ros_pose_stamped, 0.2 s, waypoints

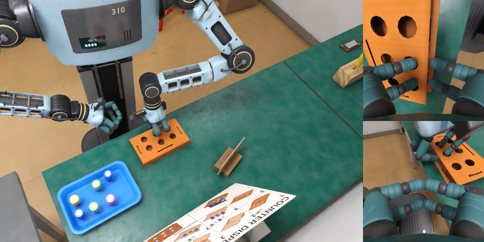R 158 -7 53, 14 84 -53, 99 -17 0, 0, tips 19 -6 108, 19 7 108, -19 6 108, -19 -7 108. L 223 108 15, 21 3 -98, -96 -17 -22, 18, tips 18 17 109, 19 -17 109, -19 -17 109, -19 17 109. Base. Camera 749 -89 974, -47 27 -84, 37 92 9
right_pose: {position: {x: 0.1578, y: -0.0066, z: 0.0525}, orientation: {x: -0.668, y: -0.563, z: -0.371, w: 0.315}}
right_gripper: {position: 0.0000}
right_thumb: {thumb_x: 0.0186, thumb_y: -0.0057, thumb_z: 0.1085}
right_index: {index_x: 0.0186, index_y: 0.0074, index_z: 0.1084}
right_middle: {middle_x: -0.0186, middle_y: 0.0064, middle_z: 0.1082}
right_ring: {ring_x: -0.0186, ring_y: -0.0067, ring_z: 0.1084}
left_pose: {position: {x: 0.2230, y: 0.1083, z: 0.0154}, orientation: {x: -0.762, y: 0.638, z: -0.071, w: 0.082}}
left_gripper: {position: 0.0177}
left_thumb: {thumb_x: 0.0183, thumb_y: 0.0170, thumb_z: 0.1088}
left_index: {index_x: 0.0186, index_y: -0.0168, index_z: 0.1087}
left_middle: {middle_x: -0.0186, middle_y: -0.0166, middle_z: 0.1086}
left_ring: {ring_x: -0.0186, ring_y: 0.0171, ring_z: 0.1090}
base: {forward: 0.0000, left: 0.0000, turn_left: 0.000}

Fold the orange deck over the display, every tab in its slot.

right_pose: {position: {x: 0.1578, y: -0.0062, z: 0.0522}, orientation: {x: -0.669, y: -0.567, z: -0.366, w: 0.313}}
right_thumb: {thumb_x: 0.0186, thumb_y: -0.0031, thumb_z: 0.1073}
right_index: {index_x: 0.0186, index_y: 0.0055, index_z: 0.1075}
right_middle: {middle_x: -0.0186, middle_y: 0.0049, middle_z: 0.1073}
right_ring: {ring_x: -0.0186, ring_y: -0.0061, ring_z: 0.1077}
left_pose: {position: {x: 0.2228, y: 0.1092, z: 0.0077}, orientation: {x: -0.763, y: 0.639, z: -0.065, w: 0.072}}
left_thumb: {thumb_x: 0.0183, thumb_y: 0.0173, thumb_z: 0.1086}
left_index: {index_x: 0.0186, index_y: -0.0169, index_z: 0.1097}
left_middle: {middle_x: -0.0186, middle_y: -0.0171, middle_z: 0.1098}
left_ring: {ring_x: -0.0186, ring_y: 0.0175, ring_z: 0.1091}
base: {forward: 0.0002, left: -0.0002, turn_left: 0.000}
